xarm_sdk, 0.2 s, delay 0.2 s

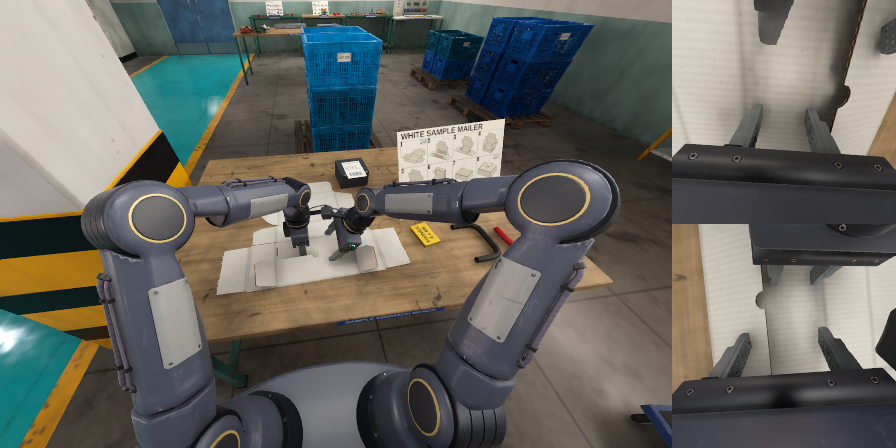R 470 -52 48, 18 45 -87, 98 3 22, 78. L 497 36 15, 0 0 -100, -100 -3 0, 49. Base. Camera 48 -11 592, 68 -9 -73, -13 -99 0
right.set_servo_cartesian([470.4, -51.7, 48.4, 166.0, -25.6, 98.1])
right.set_gripper_position(603)
left.set_servo_cartesian([496.6, 36.4, 14.8, -179.8, 0.0, -88.3])
left.set_gripper_position(375)
base.move(0.0, 0.0, 0.0)

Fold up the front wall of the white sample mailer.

right.set_servo_cartesian([476.1, -51.8, 41.1, 163.5, -25.0, 98.8])
right.set_gripper_position(595)
left.set_servo_cartesian([495.5, 36.7, 3.6, -179.8, 0.1, -88.4])
left.set_gripper_position(379)
base.move(0.1, 0.0, 0.0)
